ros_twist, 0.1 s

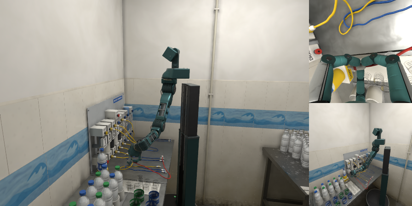R 428 251 129, 20 -32 -93, -36 86 -37, 10, tips 0 -9 134, 9 5 135, -18 10 136. Base. Camera 556 1589 849, -21 -96 -20, -98 22 1

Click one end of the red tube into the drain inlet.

twist: {linear: {x: 0.155, y: -0.135, z: -0.094}, angular: {x: 0.43, y: 0.05, z: 0.01}}
gripper: {position: 0.000}
thumb: {thumb_x: 0.000, thumb_y: 0.000, thumb_z: 0.000}
index: {index_x: 0.000, index_y: 0.000, index_z: 0.000}
middle: {middle_x: 0.000, middle_y: 0.000, middle_z: 0.000}
cmd_vel: {linear: {x: 0.000, y: 0.000}, angular: {z: 0.00}}
